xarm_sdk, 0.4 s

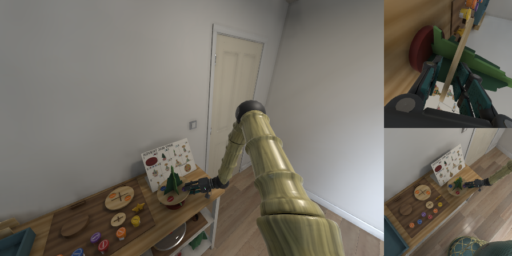R 690 -316 112, 50 79 -36, 19 30 93, 32. Camera 132 -45 828, 81 -43 -40, -47 -88 0
arm.set_servo_cartesian([689.8, -316.4, 111.8, 110.8, 0.3, 147.8])
arm.set_gripper_position(242)

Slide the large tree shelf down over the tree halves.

arm.set_servo_cartesian([690.4, -314.7, 84.5, 118.5, 0.6, 147.3])
